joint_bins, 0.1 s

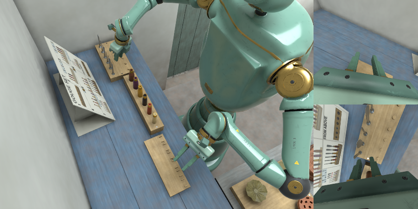R joints 40 63 -44 111 90 -109 -46, 439 -386 911, 15 -15 -98, -87 -48 -6, 24. L joints 45 55 -72 138 37 -113 -54, 438 246 964, 78 19 -60, 24 -97 1, 36. Torso joints 361. Base. Camera 688 425 1814, -28 -45 -85, -89 45 6

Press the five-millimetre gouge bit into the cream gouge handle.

130 128 130 117 135 130 129 63 128 128 128 128 128 128 128 83 128 128 128 128
